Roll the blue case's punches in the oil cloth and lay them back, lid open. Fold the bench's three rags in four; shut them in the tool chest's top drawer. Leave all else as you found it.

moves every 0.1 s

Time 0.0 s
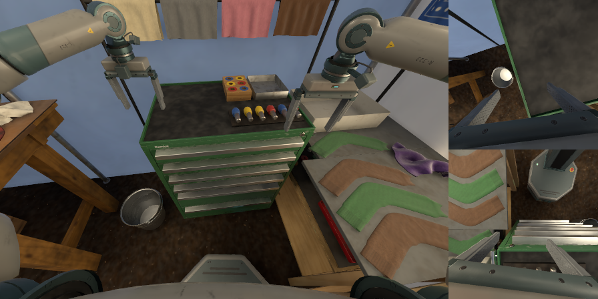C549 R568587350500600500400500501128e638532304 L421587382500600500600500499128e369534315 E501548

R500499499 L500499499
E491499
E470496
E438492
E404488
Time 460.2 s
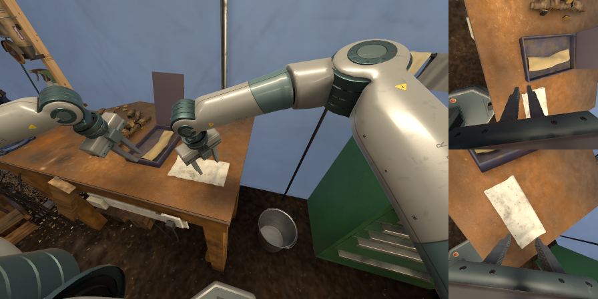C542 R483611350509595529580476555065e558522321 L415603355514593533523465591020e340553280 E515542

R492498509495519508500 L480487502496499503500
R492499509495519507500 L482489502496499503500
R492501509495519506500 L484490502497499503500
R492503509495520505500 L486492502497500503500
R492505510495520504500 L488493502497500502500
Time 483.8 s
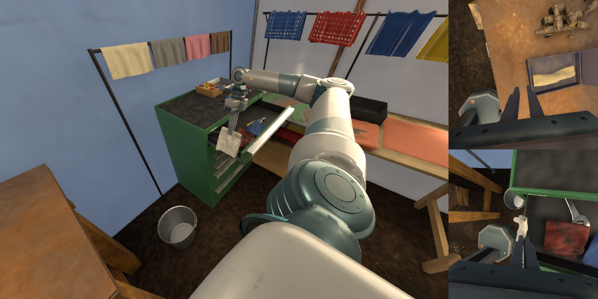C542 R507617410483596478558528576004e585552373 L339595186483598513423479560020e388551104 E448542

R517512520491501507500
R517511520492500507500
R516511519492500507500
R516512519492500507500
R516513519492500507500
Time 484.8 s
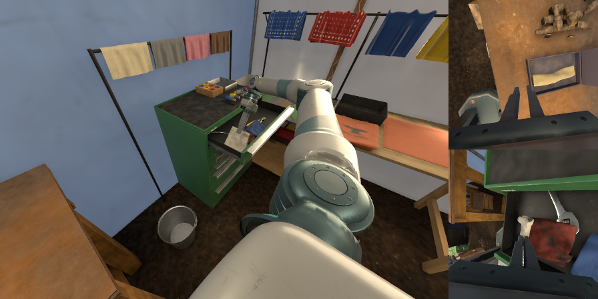C542 R519628426466583456551556566004e573555378 L339595186483598513423479560020e388551104 E448542

R514516517492500506500
R512515515494500505500
R510512511495500504500
hold
hold
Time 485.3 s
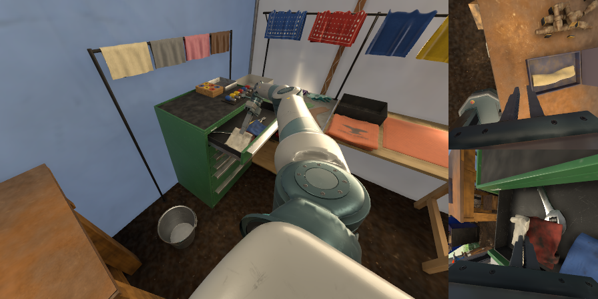C542 R523633431461576449547565560004e556563383 L339595185483598513423479560020e388551103 E448542

R501500499500500501500
R501499499
hold
hold
hold
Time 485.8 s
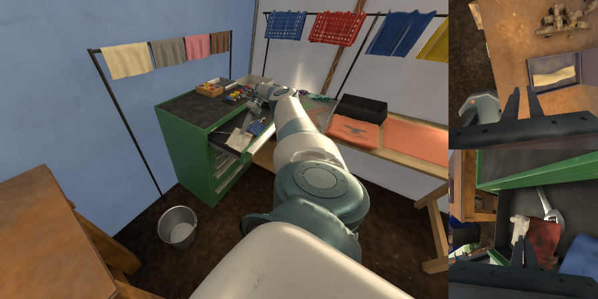C542 R523634432460576448546565560004e554564384 L339595186483598513423479560020e388551104 E448542

R501501499
R502503500
R502506501
R502508502500500499500
R502509502e466518502
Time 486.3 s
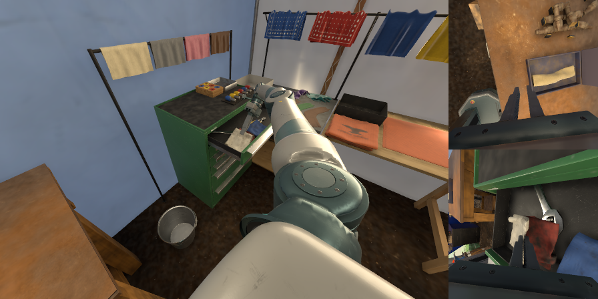C542 R524635433460576449546565560004e550567384 L339595186483598513423479560020e388551104 E448542

R502509501501500499500e465522502
R502506500e473518501
Re482511500
hold
hold
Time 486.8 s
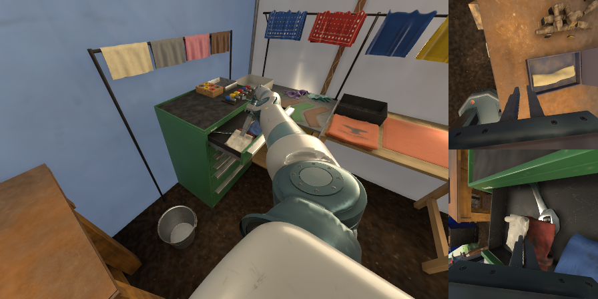C542 R525638433461577449547564561004e541573384 L340595185483598513423479560020e388551103 E448542

hold
hold
R500499498
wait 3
R501499498500500500514
hold
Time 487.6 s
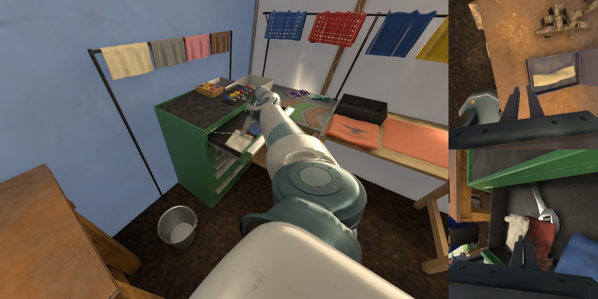C542 R525639433461577449547564561015e541573384 L340595185483598513423479560020e388551103 E448542

hold
hold
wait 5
R501496499
R501494499e508493501
Re509493500
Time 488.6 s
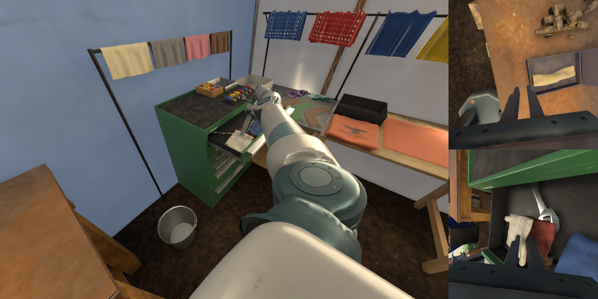C542 R525638433461577449547564560018e542572384 L340595185483598513423479560020e388551103 E448542

hold
hold
hold
hold
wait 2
R502497501502500499500e516488500
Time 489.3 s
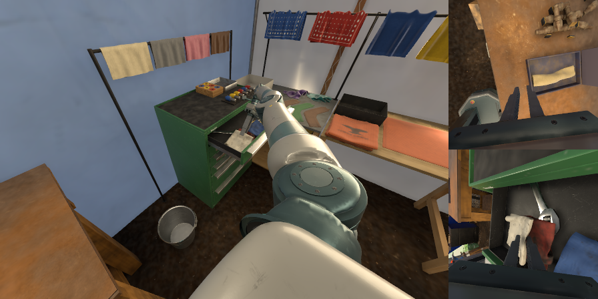C542 R525637433461577449547564560018e544571384 L340595186483598513423479560020e388551103 E448542

R503495502504500498500
R506492504507500496500
R508490505509500494500
R508488507510500493500
R508487509510500493500
